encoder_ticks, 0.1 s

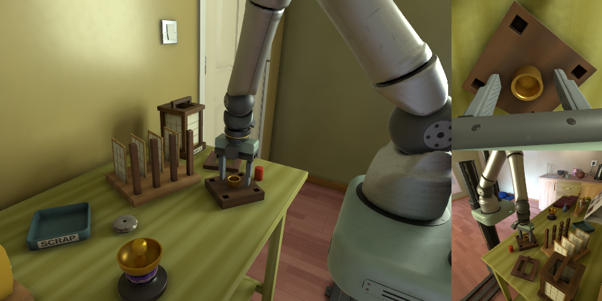R joints -19 36 -28 128 40 26 43, 432 -36 47, 0 0 -100, -99 -10 0, 66. Torso joints 524. Base. Camera 122 605 442, 43 -81 -40, -87 -49 4
1827,2455,1724,3499,2504,2340,2532,66,524,0,0,2048

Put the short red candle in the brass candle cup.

1849,2442,1684,3484,2483,2379,2546,56,524,0,0,2048
